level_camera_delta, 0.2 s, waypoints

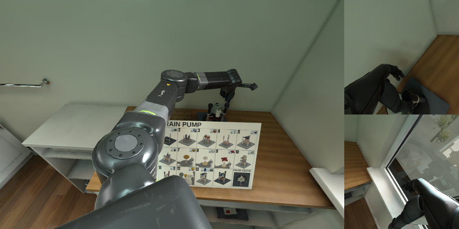R 497 176 -88, 0 100 0, 91 0 42, 96, tips 15 -12 123, 21 106 124, 4 106 125, -13 107 122, -28 104 102. L 329 479 666, 0 100 0, -40 0 -92, 67, tips 19 -2 124, 24 -84 125, 6 -84 125, -10 -40 66, -21 -39 59. Base. Head 65 41. Camera 1484, 0 65 76, 100 0 0

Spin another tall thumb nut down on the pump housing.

R500500501500500500500 L501500520500500500496t491495500i500500500m500500500r500500500l501500500 B500500500
